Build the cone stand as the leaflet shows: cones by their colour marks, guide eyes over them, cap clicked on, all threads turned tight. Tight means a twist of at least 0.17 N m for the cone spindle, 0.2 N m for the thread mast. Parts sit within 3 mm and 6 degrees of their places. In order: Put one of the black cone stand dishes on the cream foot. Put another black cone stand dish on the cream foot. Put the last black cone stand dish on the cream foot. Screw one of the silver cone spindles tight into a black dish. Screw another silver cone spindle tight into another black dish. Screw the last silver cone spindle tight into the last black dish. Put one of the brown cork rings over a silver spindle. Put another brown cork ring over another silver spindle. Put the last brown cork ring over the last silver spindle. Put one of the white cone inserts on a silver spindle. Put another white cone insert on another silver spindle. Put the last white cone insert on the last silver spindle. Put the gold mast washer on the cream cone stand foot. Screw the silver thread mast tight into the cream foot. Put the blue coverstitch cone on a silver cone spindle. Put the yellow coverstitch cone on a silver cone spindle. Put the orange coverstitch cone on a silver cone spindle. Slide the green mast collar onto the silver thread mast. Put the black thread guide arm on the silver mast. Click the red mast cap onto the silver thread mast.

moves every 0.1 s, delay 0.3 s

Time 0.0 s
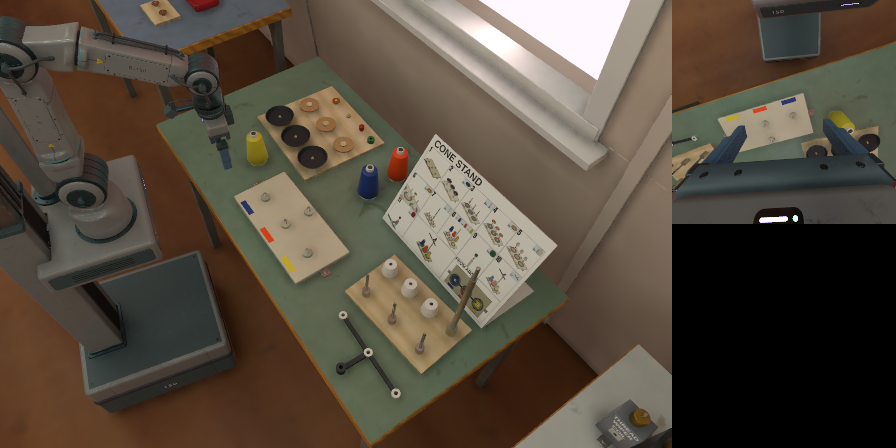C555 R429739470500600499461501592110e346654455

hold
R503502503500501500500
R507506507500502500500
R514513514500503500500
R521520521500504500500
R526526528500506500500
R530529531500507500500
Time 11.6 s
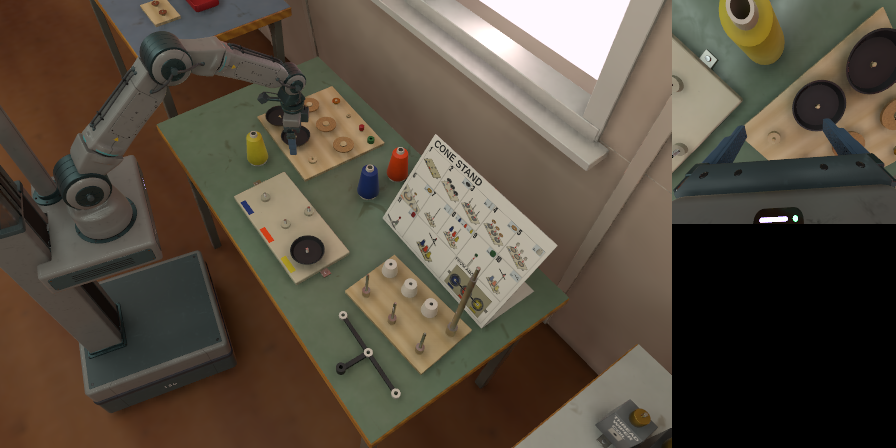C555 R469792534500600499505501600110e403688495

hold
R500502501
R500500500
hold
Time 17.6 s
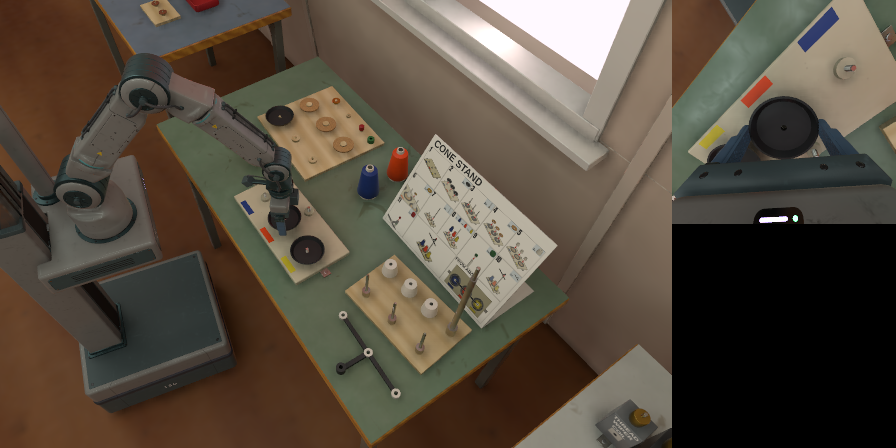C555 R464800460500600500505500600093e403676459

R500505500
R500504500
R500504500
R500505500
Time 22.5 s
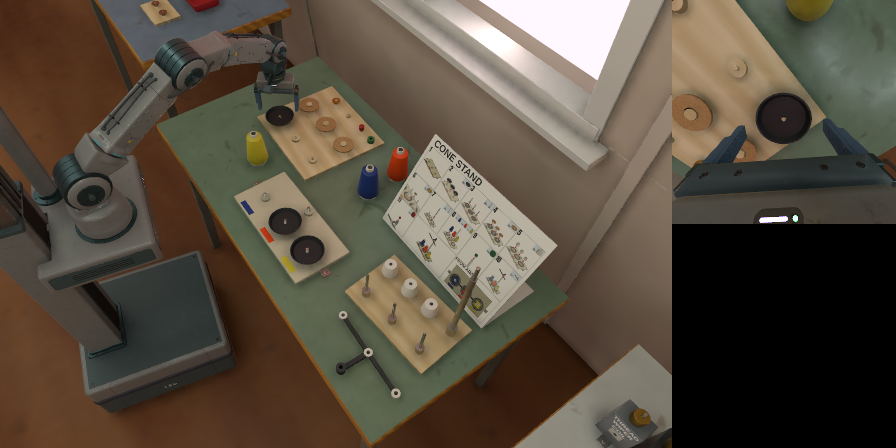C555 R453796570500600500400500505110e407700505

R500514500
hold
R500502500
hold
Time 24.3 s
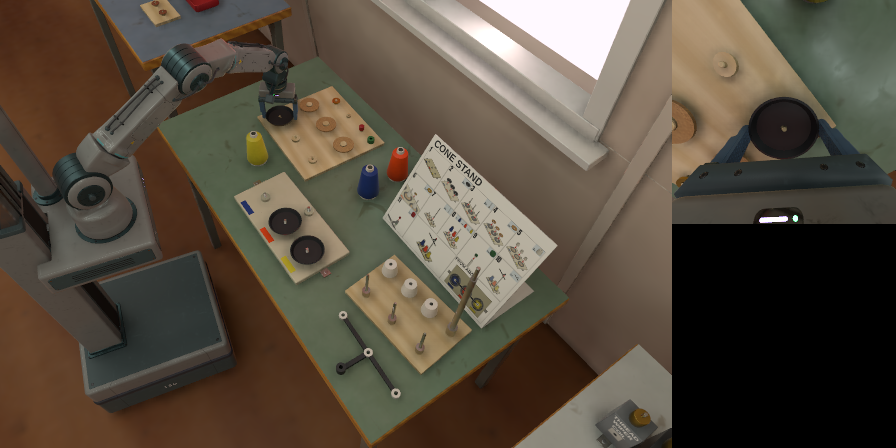C555 R453806571500600500400500505095e408705507

R517479475
R526484464
R529491457500499500500
R528495453
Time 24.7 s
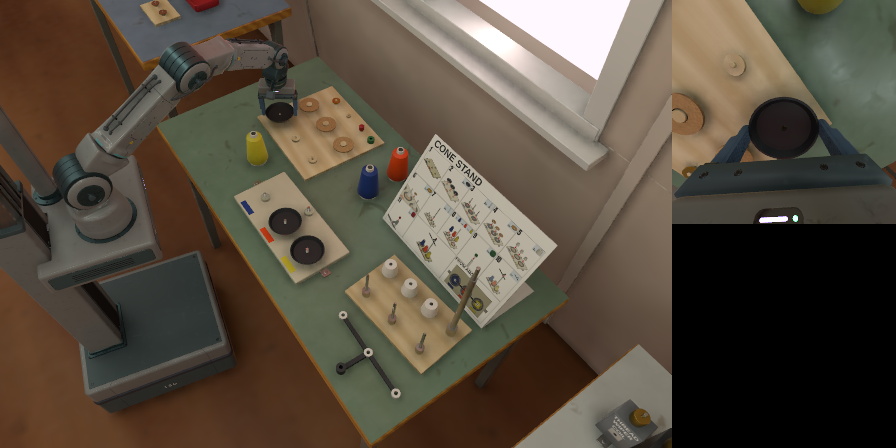C555 R454801569500600500400500500095e408702505

R525496450
R518497448
R512497446500499500500
R505496446
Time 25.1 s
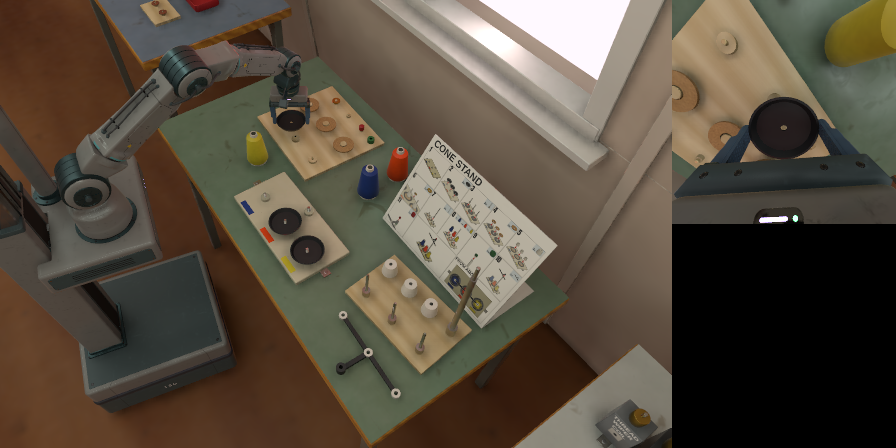C555 R465796552500600500400500499095e412697494

R499496445e496480465
R492497446499499500500e491478466
R486497447
R479497450
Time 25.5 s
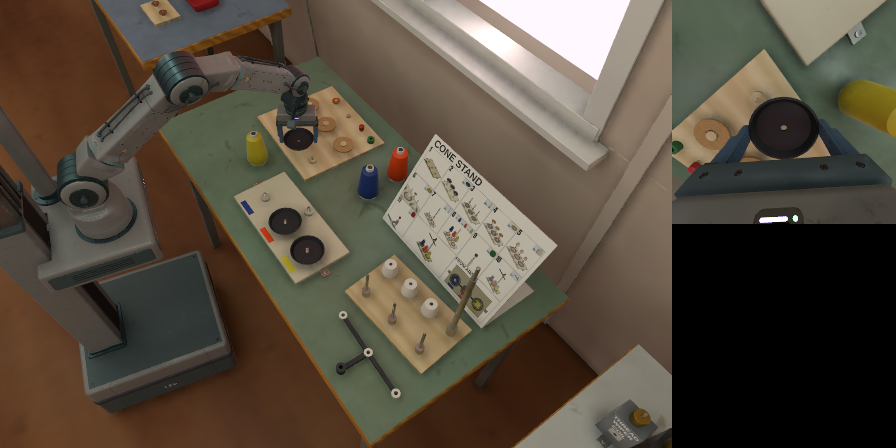C555 R471794529500600501400500498095e413691480

R473496452
R468497455500499500500
R466499460
R469503466
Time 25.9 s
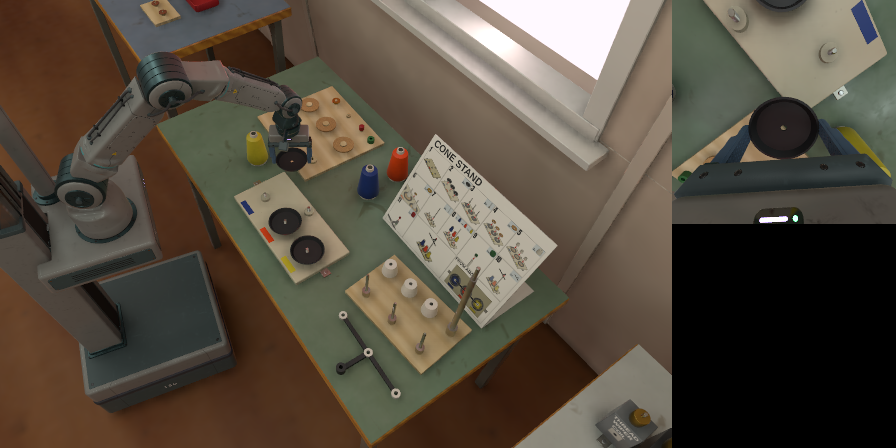C555 R465793507500600500400500497095e408681467

R474507472
R483511481
R491512490499499500500
R497508497
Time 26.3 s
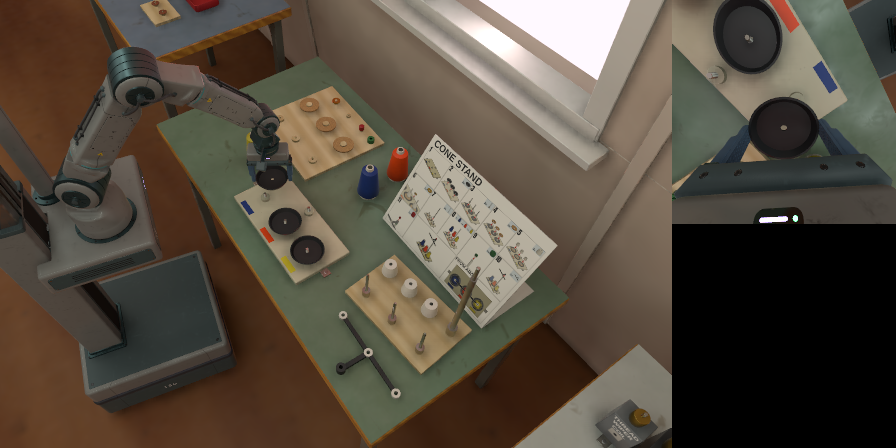C555 R452793490500600501400500496095e398672458

hold
R500500500
hold
hold
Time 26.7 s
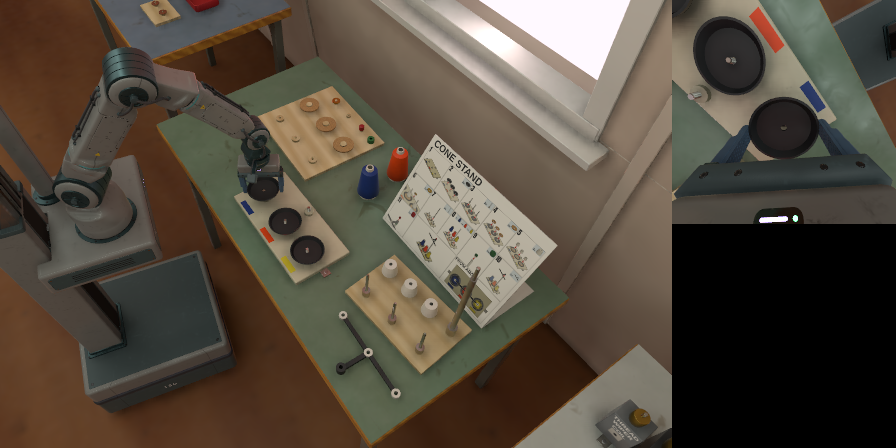C555 R447797485500600500400500496095e397671456

R500501500
R500503501
R500504501
R500504501
R500503501
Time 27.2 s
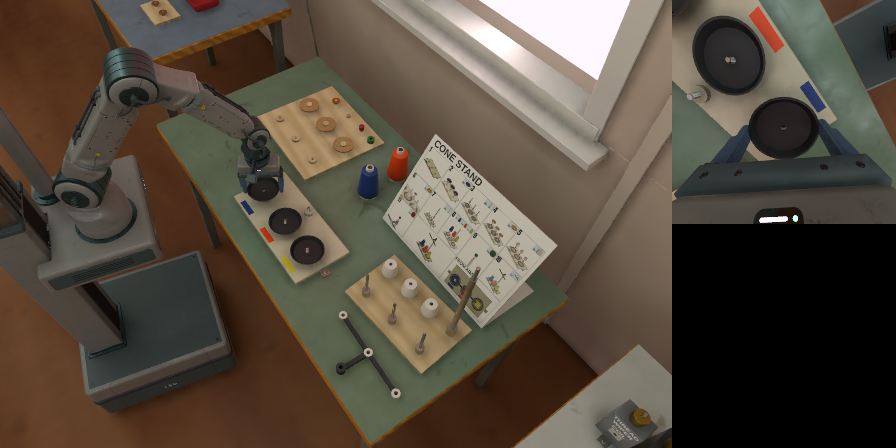C555 R447797485500600500400500496095e397671457

R501504501
R501504501
R500505500
R500505500
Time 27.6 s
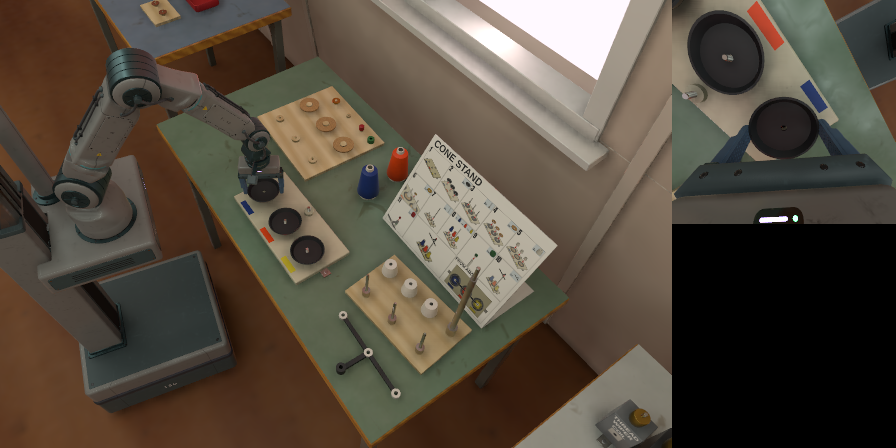C555 R447799485500600500400500496095e398672457

R500505500
R500505500
R500505500
R500504500
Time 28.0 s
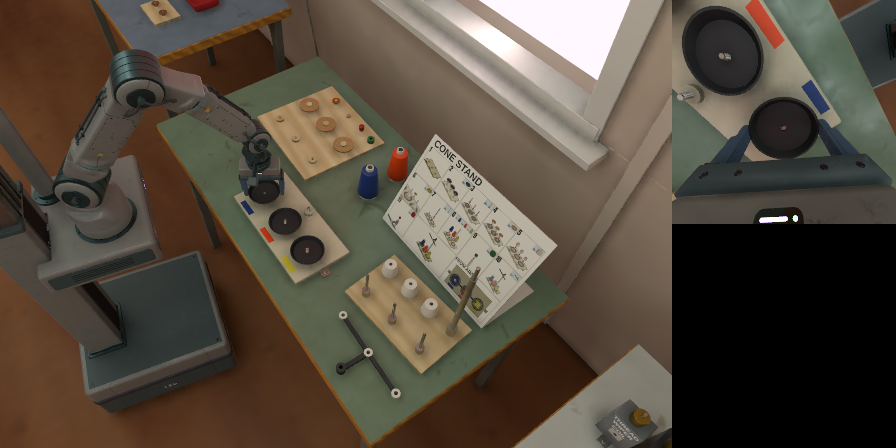C555 R447801485500600500400500496095e400673458

R500504500
R500505500
R500505500
R500503500
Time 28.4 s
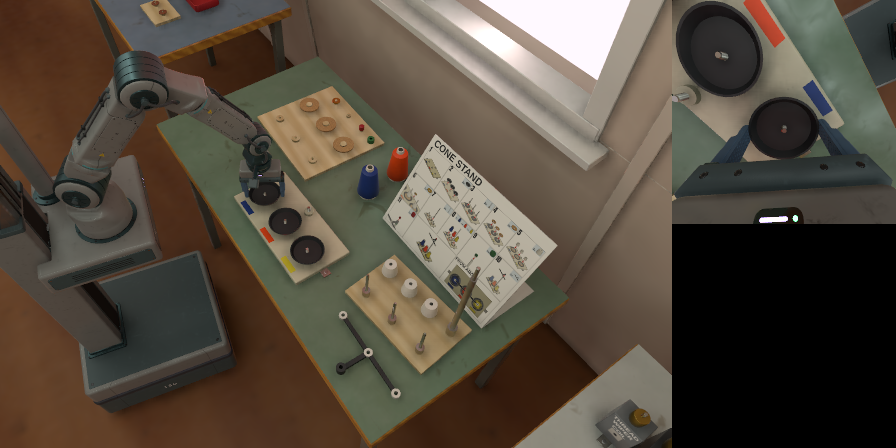C555 R447803485500600500400500496095e401674458

hold
hold
R500501500500500500510
R500501500500500500508
hold
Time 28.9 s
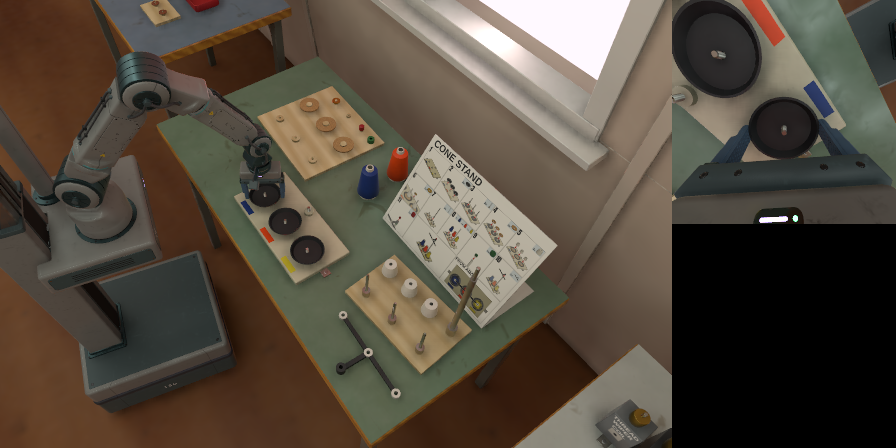C555 R447805485500600500400500496095e402675458

hold
R500495500
R500488500
R501484504500497500500
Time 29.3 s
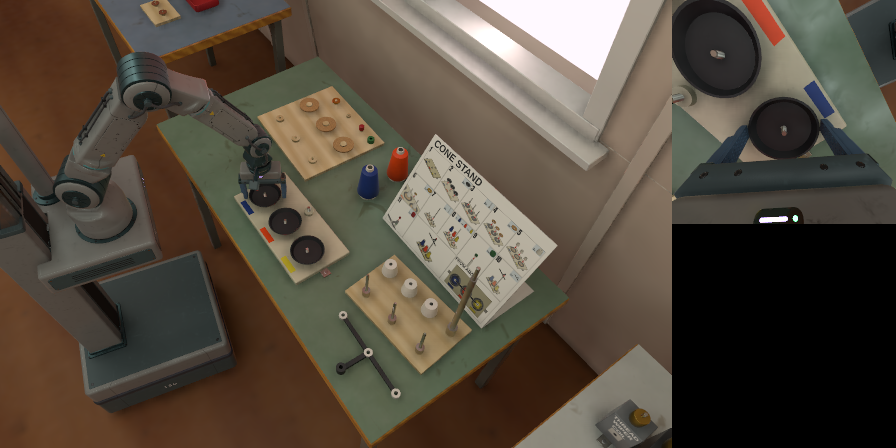C555 R447805485500600500400500496103e402675458

R503483512500491500500
R507485521500486500500
R509488528500482500500
R511491532500481500500
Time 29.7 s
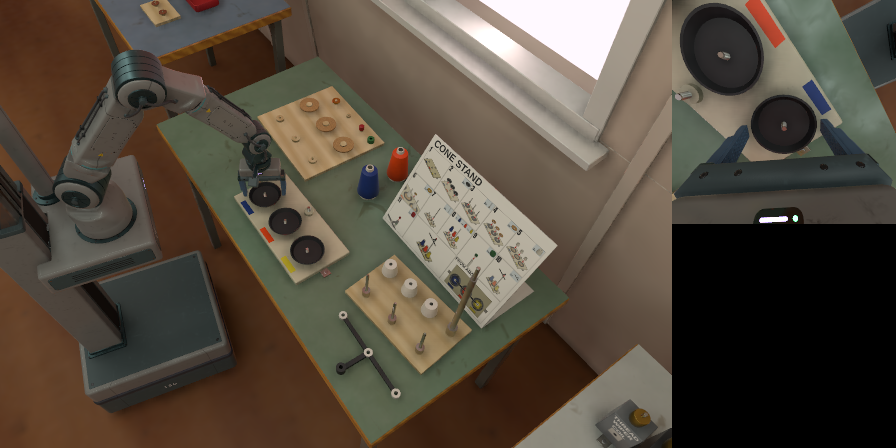C555 R447801486500600500400500494103e400673458

R512492534500480500500
R512493535501480500500
R512495535501480500500
R511496535500481500460
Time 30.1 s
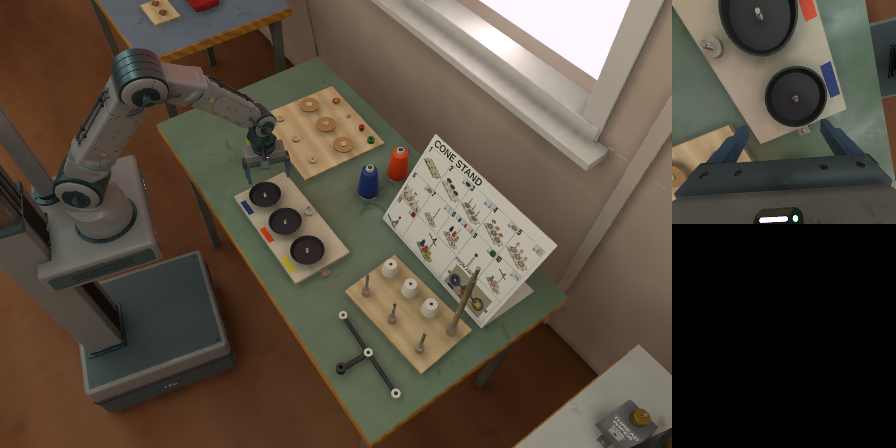C555 R451796497500600500404500470103e401674460

R512496535500481500460
R512496535500480500460
R512496534500480500461
R512496535501481499500
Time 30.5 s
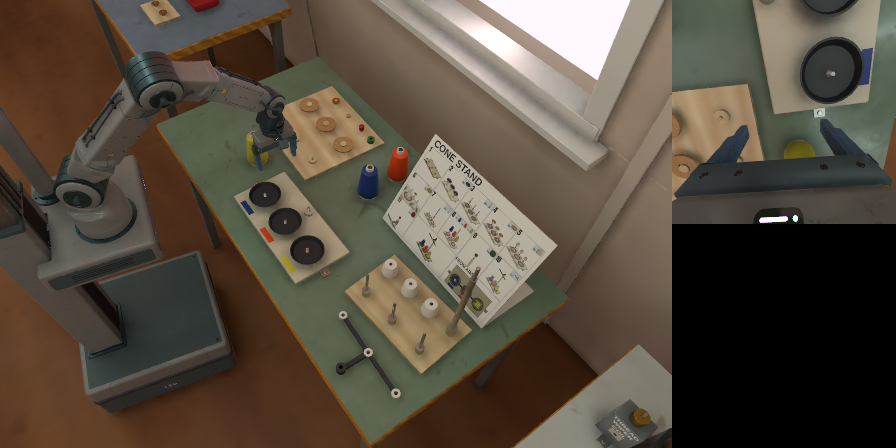C555 R456793511500600500417500444098e406679464

R512496535501481499500
R512497534500480500500
R511497535500480500500
R512497535501481499500
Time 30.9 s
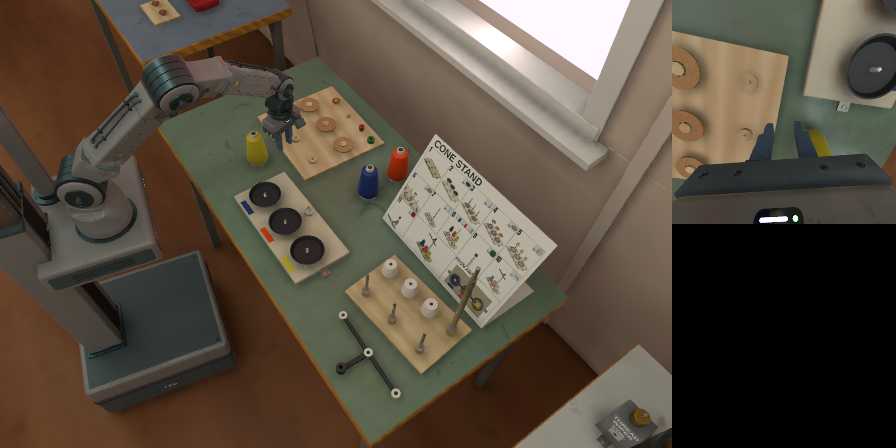C555 R461792526500600500437500423028e412686470

R512497535501481499500
R512499535500480500500
R512501534500481500500
R511503532500482500500
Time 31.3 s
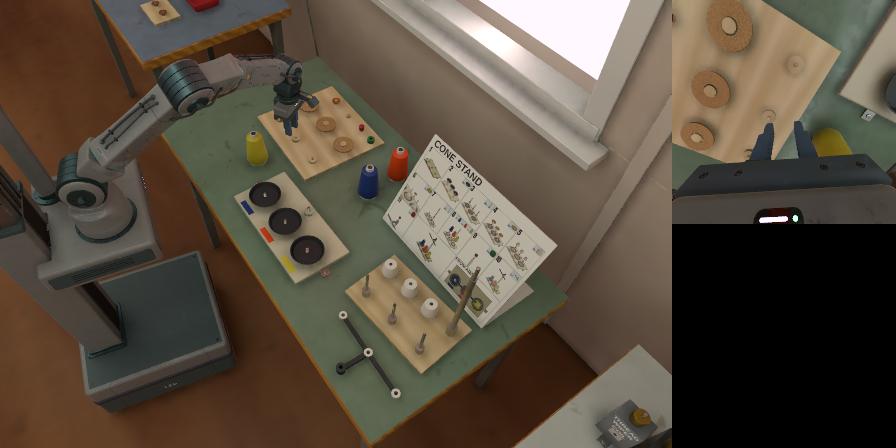C555 R466790541500600500461500408028e417695478

R509505528501484499500
R507507521501487499500
R505507512500491500500
R503506505500495500500
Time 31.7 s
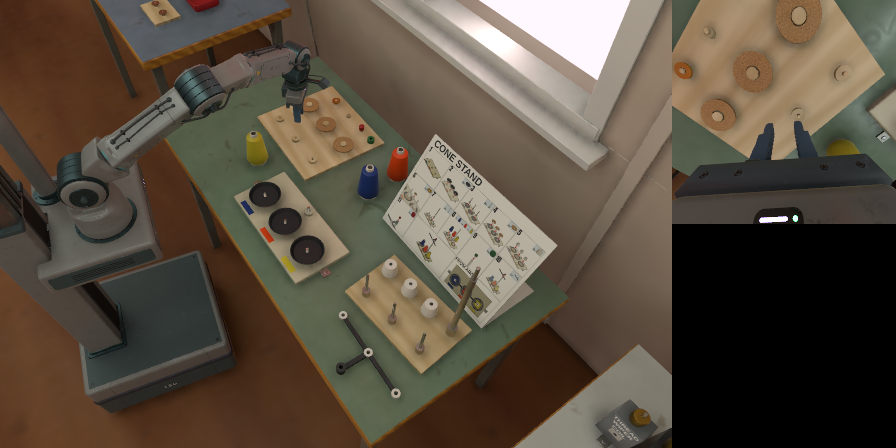C555 R471790556499600500489500401028e420706488

hold
hold
hold
R500500500
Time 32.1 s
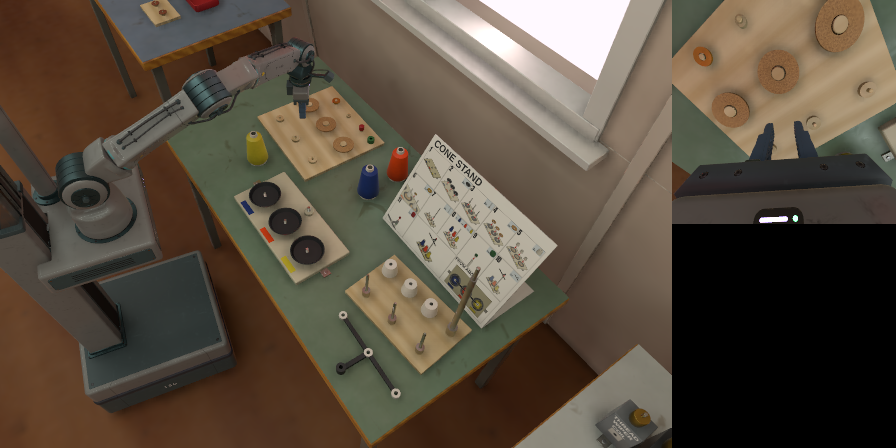C555 R473793562500600500503500400028e421713494

R500498500
R500491500e501492498
R500482500e501482498
R500476500e500476499
R499475500e499476500
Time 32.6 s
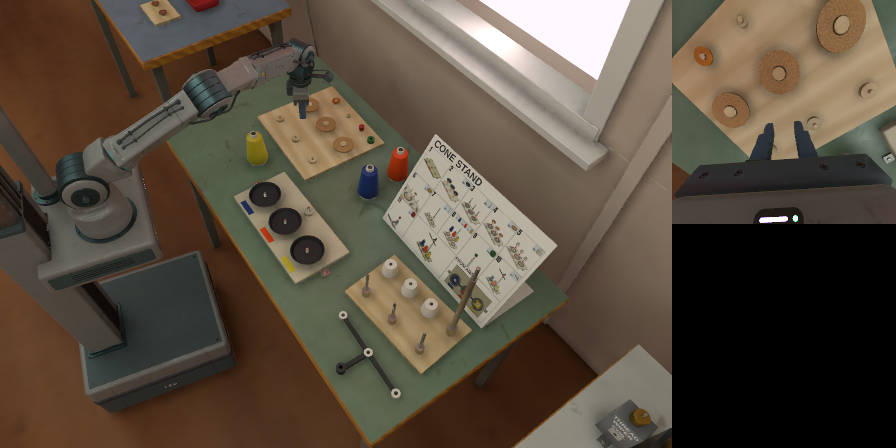C555 R473793562500600500503500400028e421713494

R499476500e499477500
R500480500e500479500
R500488500e501485500
hold
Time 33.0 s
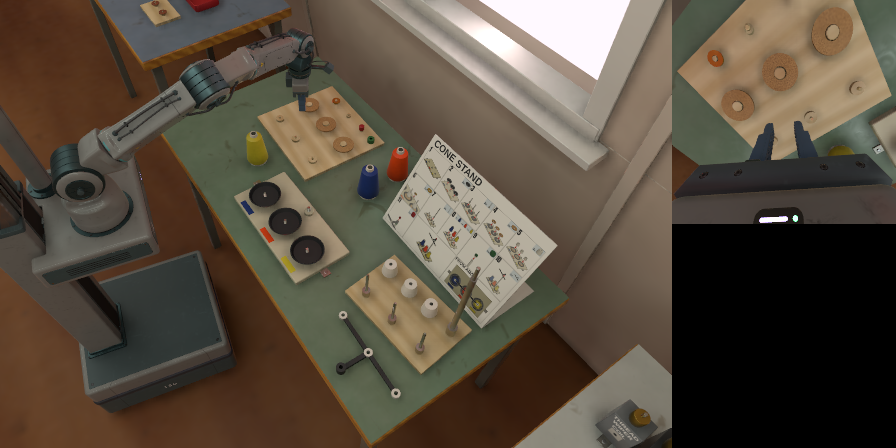C555 R473784562500600500503500400028e421705494

hold
hold
hold
hold
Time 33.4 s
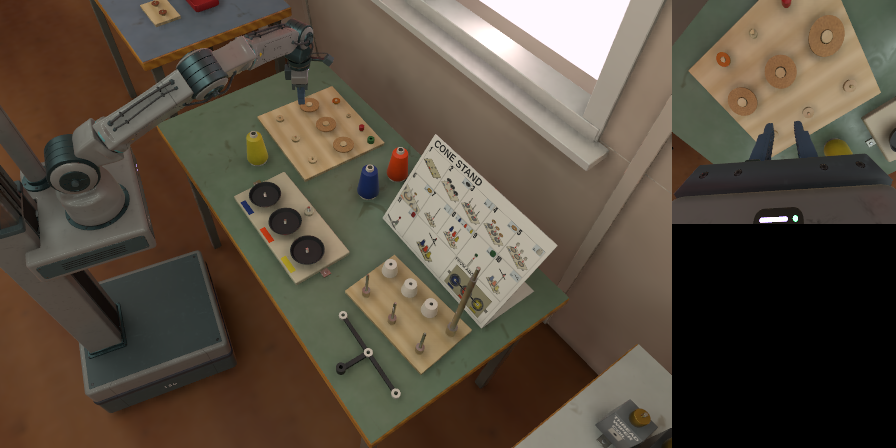C555 R473779562500600500503500400028e422698494

B500500498
B500500491
B500500480
R501500499 B500500468
B500500458
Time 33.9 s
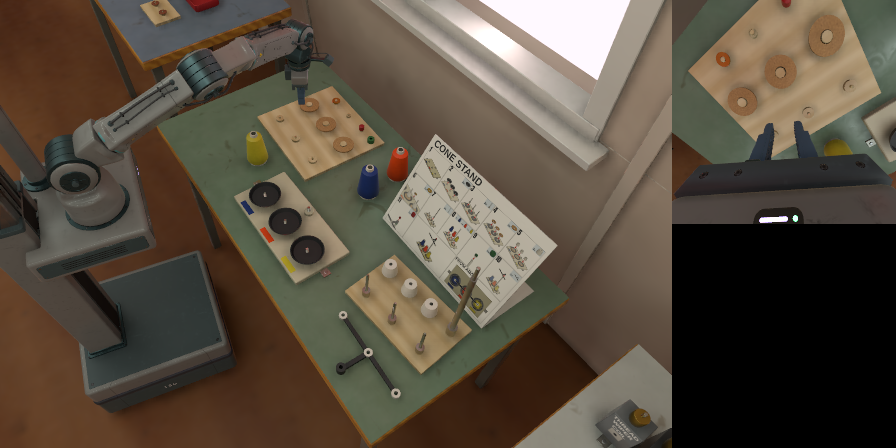C555 R473779562500600500503500400028e422698494

R501500498 B500500449
B500500441
B500500435
B500500429
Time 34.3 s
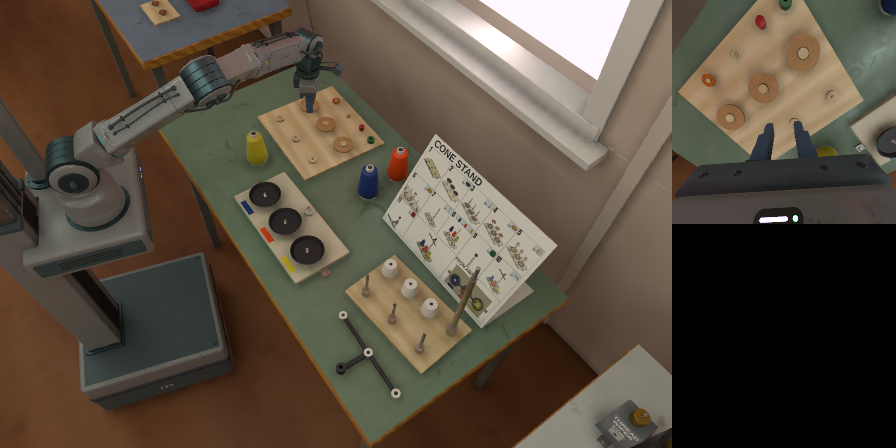C555 R482779550500600500495500400028e425698486

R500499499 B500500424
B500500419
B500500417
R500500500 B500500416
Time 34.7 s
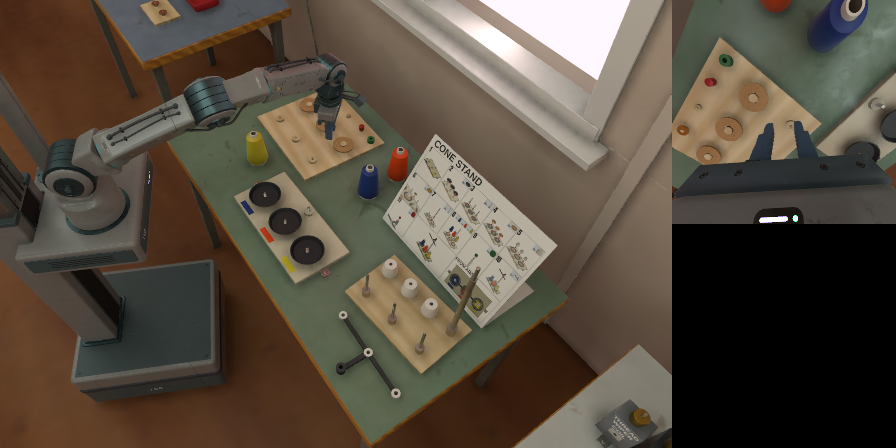C555 R498779520500600500477500403028e430698467

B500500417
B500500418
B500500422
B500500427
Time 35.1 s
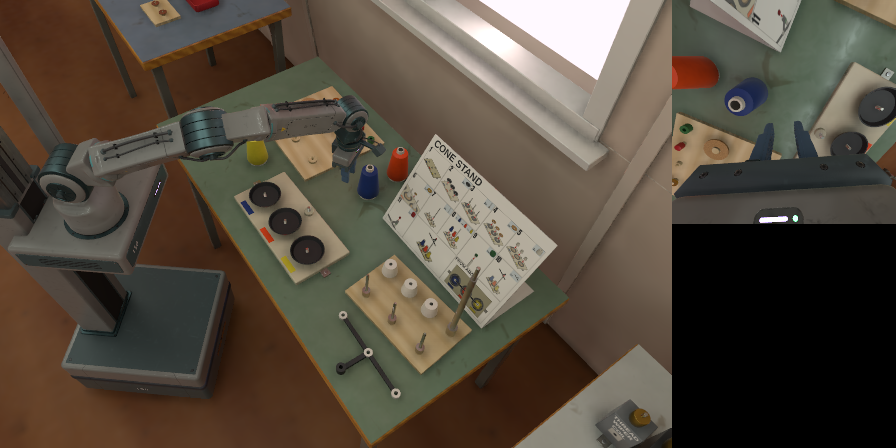C555 R510779477500600500454500411028e432698442

B500500433
B500500440
R500500501 B500500448
B500500458
